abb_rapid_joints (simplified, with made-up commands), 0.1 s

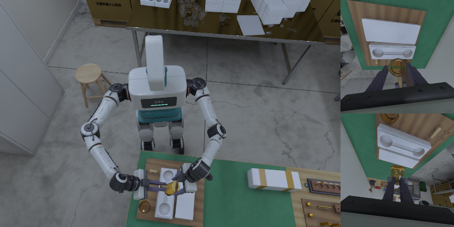R joints 103 25 -99 60 -37 67 117, 595 -12 263, 1 74 -68, -100 2 0, 17. L joints 82 14 -48 61 -101 101 133, 593 52 232, 6 -42 -91, 100 2 5, 67. Torso joints 386. Base. Camera 816 -1 1359, -51 5 -86, 9 100 0
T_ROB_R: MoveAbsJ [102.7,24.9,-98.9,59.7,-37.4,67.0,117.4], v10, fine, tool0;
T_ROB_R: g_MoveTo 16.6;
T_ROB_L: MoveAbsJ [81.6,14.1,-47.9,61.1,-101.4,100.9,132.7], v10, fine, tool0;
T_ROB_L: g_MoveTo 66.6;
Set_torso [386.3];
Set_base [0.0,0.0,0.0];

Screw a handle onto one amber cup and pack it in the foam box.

T_ROB_R: MoveAbsJ [103.4,25.2,-100.5,60.2,-36.0,66.1,126.9], v80, fine, tool0;
T_ROB_R: g_MoveTo 9.3;
T_ROB_L: MoveAbsJ [81.6,14.2,-47.9,61.4,-101.5,100.8,132.8], v20, fine, tool0;
T_ROB_L: g_MoveTo 48.0;
